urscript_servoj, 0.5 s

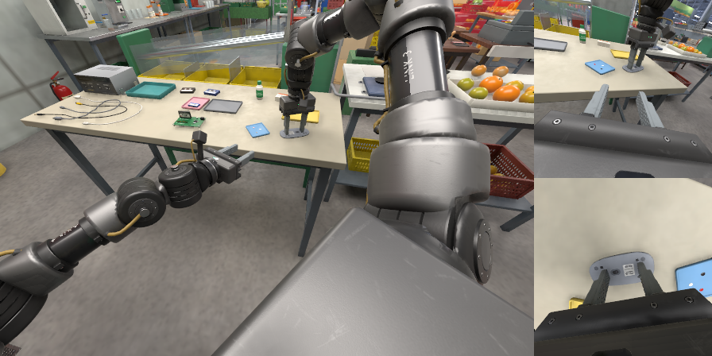R joints -39 138 6 87 -47 37 -31, 502 -562 16, 0 0 -100, 46 89 0, 50. L joints 73 -5 -84 89 -13 -21 -105, 488 -312 54, 24 -95 -20, -97 -24 0, 50. Torso joints 506. Camera 109 -55 404, 51 -48 -71, -68 -73 0
servoj([-0.6748, 2.4055, 0.0992, 1.5230, -0.8253, 0.6531, -0.5362]) # right
rq_move(140) # right
servoj([1.2673, -0.0928, -1.4633, 1.5540, -0.2321, -0.3630, -1.8268]) # left
rq_move(140) # left
set_torso([0.506])

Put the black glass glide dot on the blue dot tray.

servoj([-0.5917, 2.4400, 0.1353, 1.4513, -0.9881, 0.7586, -0.6437]) # right
servoj([1.2657, -0.0925, -1.4642, 1.5526, -0.2306, -0.3613, -1.8283]) # left
set_torso([0.507])
